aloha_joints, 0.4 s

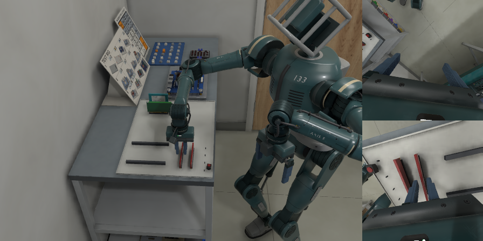R joints 76 33 -83 86 -102 88 -3, 508 -158 898, -1 0 -100, 82 -57 0, 22. L joints 106 58 -84 108 105 -105 53, 413 262 1115, 0 0 -100, 0 100 0, 110. Torso joints 411. Base. Camera 1015 811 1916, -37 -70 -62, -87 50 -4
[1.850, 1.009, -1.471, 1.893, 1.825, -1.839, 0.925, 1.00, 1.319, 0.583, -1.454, 1.508, -1.774, 1.539, -0.046, 0.20, 0.411, 0.000, 0.000, 0.000]

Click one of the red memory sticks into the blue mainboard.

[1.850, 1.009, -1.471, 1.893, 1.825, -1.839, 0.925, 1.00, 1.310, 0.581, -1.459, 1.503, -1.782, 1.528, -0.049, 0.20, 0.411, 0.000, 0.000, 0.000]
